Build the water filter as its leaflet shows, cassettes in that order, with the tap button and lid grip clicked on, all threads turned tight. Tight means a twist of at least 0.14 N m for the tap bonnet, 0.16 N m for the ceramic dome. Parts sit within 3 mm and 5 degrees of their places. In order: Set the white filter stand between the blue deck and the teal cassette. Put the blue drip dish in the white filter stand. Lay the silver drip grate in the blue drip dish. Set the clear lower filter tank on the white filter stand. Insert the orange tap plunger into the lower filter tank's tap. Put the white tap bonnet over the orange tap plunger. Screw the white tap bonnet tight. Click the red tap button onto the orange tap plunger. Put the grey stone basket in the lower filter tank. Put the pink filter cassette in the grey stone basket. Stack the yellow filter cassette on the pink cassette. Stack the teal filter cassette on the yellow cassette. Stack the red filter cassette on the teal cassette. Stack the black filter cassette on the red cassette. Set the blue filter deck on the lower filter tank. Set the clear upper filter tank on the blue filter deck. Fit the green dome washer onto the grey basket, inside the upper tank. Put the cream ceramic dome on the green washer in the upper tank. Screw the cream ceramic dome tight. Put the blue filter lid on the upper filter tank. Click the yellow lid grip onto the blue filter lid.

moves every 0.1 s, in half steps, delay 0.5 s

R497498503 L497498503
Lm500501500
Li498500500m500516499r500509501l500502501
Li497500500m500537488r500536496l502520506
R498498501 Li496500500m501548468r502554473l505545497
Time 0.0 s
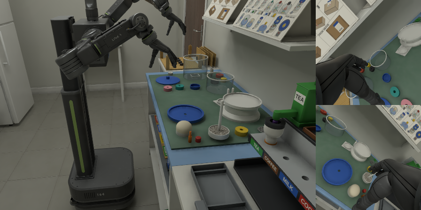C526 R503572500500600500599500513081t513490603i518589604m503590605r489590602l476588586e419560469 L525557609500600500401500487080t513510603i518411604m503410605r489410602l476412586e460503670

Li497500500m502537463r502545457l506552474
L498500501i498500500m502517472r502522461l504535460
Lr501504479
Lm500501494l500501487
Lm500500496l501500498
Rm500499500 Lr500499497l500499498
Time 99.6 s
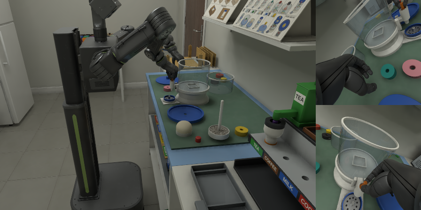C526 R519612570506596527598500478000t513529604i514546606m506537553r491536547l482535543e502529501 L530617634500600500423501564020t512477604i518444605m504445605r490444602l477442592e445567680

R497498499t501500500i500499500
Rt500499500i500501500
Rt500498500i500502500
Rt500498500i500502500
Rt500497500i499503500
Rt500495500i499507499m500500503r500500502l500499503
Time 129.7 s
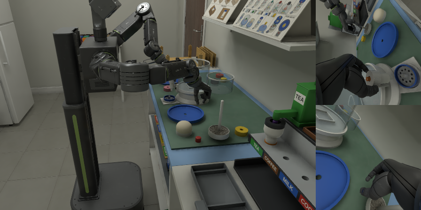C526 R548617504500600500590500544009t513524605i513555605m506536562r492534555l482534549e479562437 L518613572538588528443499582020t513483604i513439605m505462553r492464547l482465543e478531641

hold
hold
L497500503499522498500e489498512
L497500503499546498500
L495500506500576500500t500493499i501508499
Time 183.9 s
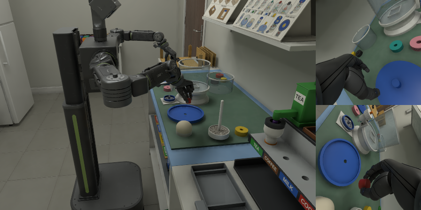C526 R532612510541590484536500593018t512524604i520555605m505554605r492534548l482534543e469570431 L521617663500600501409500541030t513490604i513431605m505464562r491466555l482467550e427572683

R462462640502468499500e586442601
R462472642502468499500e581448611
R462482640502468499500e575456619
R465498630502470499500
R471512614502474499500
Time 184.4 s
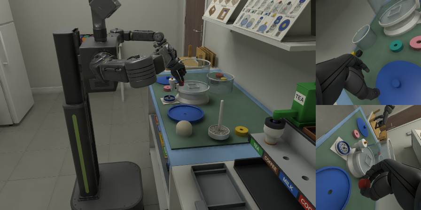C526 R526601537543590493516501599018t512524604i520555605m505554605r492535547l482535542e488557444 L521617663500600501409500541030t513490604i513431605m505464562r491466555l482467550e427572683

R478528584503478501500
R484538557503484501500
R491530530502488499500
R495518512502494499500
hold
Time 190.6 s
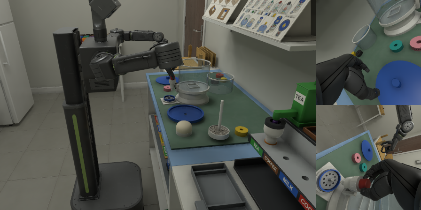C526 R519609572544590505487501599020t511523605i520556605m504554605r491536547l482535542e509555474 L521617663500600501409500541030t513490604i513431605m505464562r491466555l482467550e426572683

Ri500504500r500499504l501498505
Rl500499503
Rr500498503l501498503
Rr500498503l501499502
R499496496l501499502
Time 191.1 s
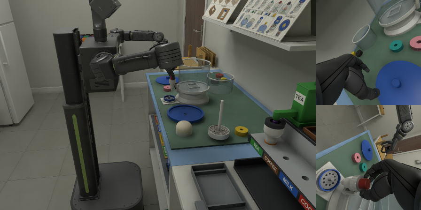C526 R519609572544590505487501599032t511517605i520562606m504561605r491535548l481535544e509555474 L521617663500600501409500541030t513490604i513431605m505464562r491466555l482467550e426572683

R499486496
R497476497r500501501l500500501
R496468493500502500500
R495470491501504502500r500501501
R497478490l500501501
Rr500500501
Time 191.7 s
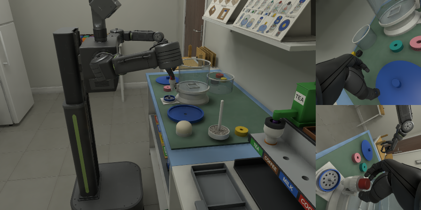C526 R519609572544590505487501599035t512516604i520563605m505563605r491533554l482532548e508554473 L521617663500600501409500541030t513490604i513431605m505464562r491466555l482467550e426572683

R498494494
hold
hold
hold
Ri499501500m500499500
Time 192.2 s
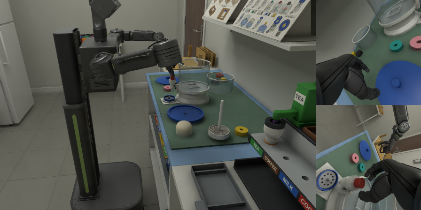C526 R519604571543590505488500599035t512516604i520563605m505563605r491534555l482532550e507552472 L521617663500600501409500541030t513490604i513431605m505464562r491466555l482467550e426572683

Rt500494501i498508501m500492496
Rt500485501i496517501m499481483
Rt501478500i496522499m500476467
Rt501479498i495518497m501482463
Ri496510497m501493475
hold
Rm500500496
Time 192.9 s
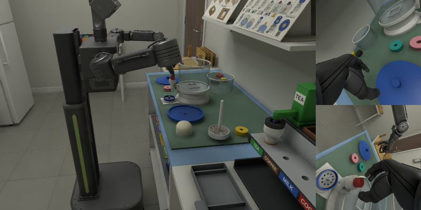C526 R518604571543590505489500599040t512510605i518571607m505554600r491534556l482533550e507552472 L521617663500600501409500541030t513490604i513431605m505464562r491466555l482467550e426572683

hold
R496496489500502500500t500505501i500489501
R490490469499506503500t500511501i500484501
R485482444500512506500t500513501i500484501
R478478417499518511500t500513500i500486500e458492427
R481476393500524513500t500511500i500486501e441496405
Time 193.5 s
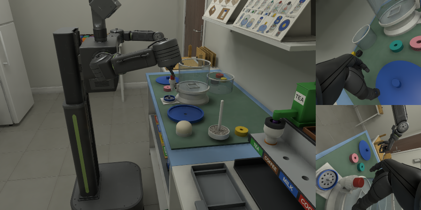C526 R518604571543590505489500599061t513490603i513589604m505537563r491534556l482533550e507552472 L521617663500600501409500541030t513490604i513431605m505464562r491466555l482467550e426572683

R492476375498530515500t500512500i500489500
R512478364499532517500t500512500i500495500
R534482360500534519500t500506500
R553486362502534518500t500504499i501491498m500500499r500500499
R567488364503534518500t500499500i500498500m500500501r500501500
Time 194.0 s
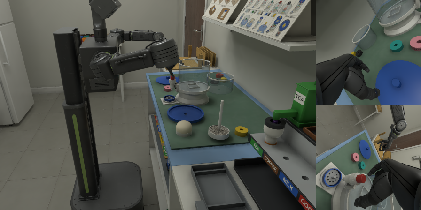C526 R516601562540592502495500600036t513504605i513569605m505537562r491534556l482533550e501551462 L521617663500600500409500541030t513490604i513431605m505464562r491466555l482467550e426572683

R577492369503534518500t500501500m500500501r500501500
R583494371503534518500t501513498i501491498m500500499r500500499l500500499e444530455
R590496373503534518500t499502500i499502500m500500499r500499500l501500500
R594496377505534515500t500505499i500497499
R596496378505534515500t499496501i499507501m500500501r500500501l500500501
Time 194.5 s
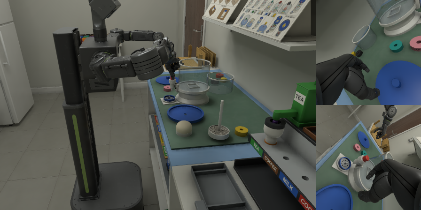C526 R520598536529595495517500599019t513516604i513557605m505537562r491534555l482533550e485558441 L521617663500600500409500541030t513490604i513431605m505464562r491466555l482467550e426572683

R599498379507534515500
R599498381507534515500
R600500383507534515500
R595498389508534512500e518496511
R588498399507530510500e524492516
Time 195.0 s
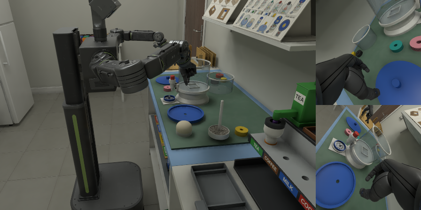C526 R537597511516598494538500592012t513521604i513556604m505537562r492533555l483533550e476563434 L521617663500600501409500541030t513490604i513431605m505464562r491466555l482467550e426572683

R575498412507526508500e529490518
R561500428504522507500
R545500448504516505500
R526500469
hold
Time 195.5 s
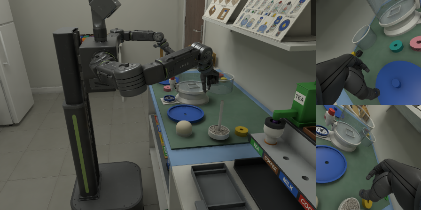C526 R555597489505600497558500582017t513519605i513560605m505537563r492534556l482533550e478564435 L521617663500600501409500541030t513490604i513431605m505464562r491466555l482467550e426572683

hold
hold
hold
hold
hold
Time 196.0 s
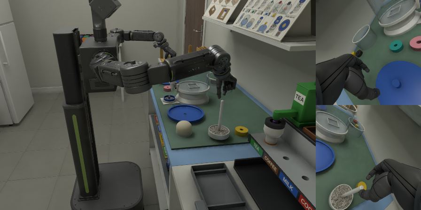C526 R565597477500600500567500574017t513519605i513560605m505537563r492534556l482533550e481563438 L521617662500600501409500541030t513490604i513431605m505464562r491466555l482467550e426572683

R498498501
R497498503
hold
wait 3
R497504499500508500500
R499510498500516500500
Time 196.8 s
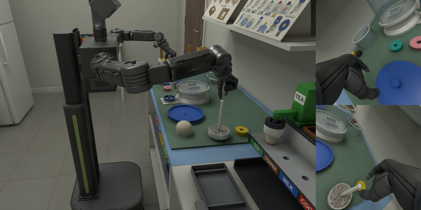C526 R566597477500600500567500574017t513519605i513560605m505537563r492534556l482533550e481563438 L521617663500600501409500541030t513490604i513431605m505464562r491466555l482467550e426572683

R499516498500526500500
R497522499500530500500
R497530499500524500500
R497534499
R497534499
R497530499499502498500t500504500i500499500
